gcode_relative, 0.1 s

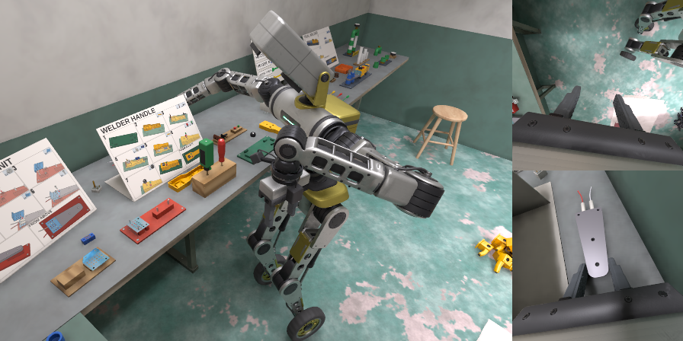R 466 -586 18, 62 21 -76, 33 -94 1, 38. L 340 330 318, 0 0 -100, -99 -16 0, 60. Base. Camera 693 806 883, -40 -70 -59, -88 46 6

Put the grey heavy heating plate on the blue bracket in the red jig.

T1 G91 G1 X0.0 Y0.0 Z0.0 A0.2 B-0.1 C0.0 S36.1
